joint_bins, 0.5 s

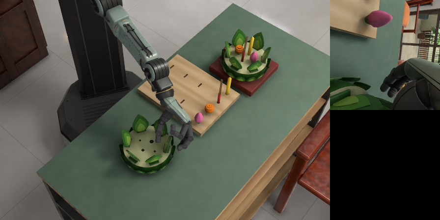R joints -18 18 68 -11 -37 -58, 729 151 89, 57 -49 -66, 48 85 -22, 61, tips 19 15 149, 31 95 150, 8 95 150, -13 48 80. Torso joints 828. Base. Camera 1549 -83 1480, -56 15 -81, 27 96 -1

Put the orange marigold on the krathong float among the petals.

122 121 146 123 117 136 133 128 129 128 128 128 128 128 128 128 128 128 128 128 128 128 128
